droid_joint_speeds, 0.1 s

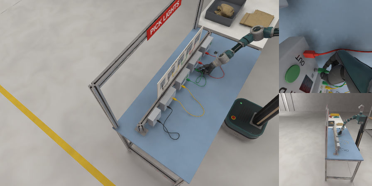R joints 63 3 -100 65 28 -25 -123, 631 237 908, 71 70 -3, -8 3 -100, 2, tips 15 35 124, 16 59 125, 7 45 63, -10 43 56, -22 41 51. Torso joints 797. Base. Camera 371 1277 2252, 36 -36 -86, -80 -59 -9

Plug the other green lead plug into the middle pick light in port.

[0.09, -0.04, -0.09, -0.09, 0.25, 0.06, -0.07, 1.00, 0.000, 0.000, 0.000, 0.000, 0.000, 0.000, 0.000, 0.000, 0.000, 0.000, 0.000, 0.000, 0.000, 0.000, 0.000, 0.000, 0.000, 0.000, 0.00]
